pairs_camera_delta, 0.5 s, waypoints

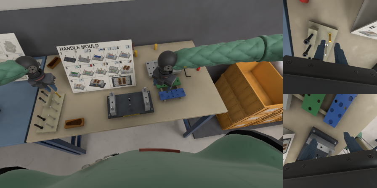R 114 -40 783, 0 49 87, 82 50 -28, 74. L -527 -28 821, 0 50 87, 99 -13 8, 26. Base. Head -9 60. Camera 1655, 0 -50 -87

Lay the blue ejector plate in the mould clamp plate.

R: position x=+59 y=-5 z=+24 rotation rx=+0.2 ry=+15.5 rz=+26.5 | L: position x=+0 y=+0 z=+0 | base forward=+0 left=+0 turn_left=+0.0 | head pan=+0.1 tilt=+0.0
